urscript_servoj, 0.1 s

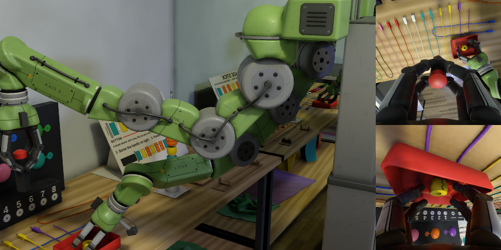R joints -55 41 -3 51 135 69 116, 539 301 752, 59 19 -78, -31 95 0, 54, tips 18 -34 147, 18 36 147, -18 33 147, -18 -32 146. L joints 27 42 56 19 109 161 152, 586 451 1024, 0 -1 -100, -33 -94 0, 0, tips 18 6 146, 18 -7 146, -18 -9 145, -18 6 145. Torso joints 647. Base. Camera -235 1155 1414, 45 -85 -28, -88 -47 0
servoj([-0.9677, 0.7110, -0.0567, 0.8922, 2.3536, 1.2105, 2.0269]) # right
rq_move(147) # right
set_thumb([0.018, -0.034, 0.147]) # right
set_index([0.018, 0.036, 0.147]) # right
set_middle([-0.018, 0.033, 0.147]) # right
set_ring([-0.018, -0.032, 0.146]) # right
servoj([0.4655, 0.7382, 0.9787, 0.3337, 1.8969, 2.8126, 2.6594]) # left
rq_move(255) # left
set_thumb([0.018, 0.006, 0.146]) # left
set_index([0.018, -0.007, 0.146]) # left
set_middle([-0.018, -0.009, 0.145]) # left
set_ring([-0.018, 0.006, 0.145]) # left
set_torso([0.647])
set_base([0.000, 0.000, 0.0000])

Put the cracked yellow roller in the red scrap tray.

rq_move(154) # right
set_thumb([0.018, -0.033, 0.147]) # right
set_index([0.018, 0.033, 0.147]) # right
set_middle([-0.018, 0.033, 0.146]) # right
servoj([0.4654, 0.7382, 0.9796, 0.3331, 1.8965, 2.8129, 2.6591]) # left
set_thumb([0.017, -0.003, 0.141]) # left
set_index([0.023, 0.009, 0.138]) # left
set_middle([-0.013, 0.004, 0.139]) # left
set_ring([-0.013, -0.009, 0.137]) # left
set_base([0.000, 0.000, -0.0001])
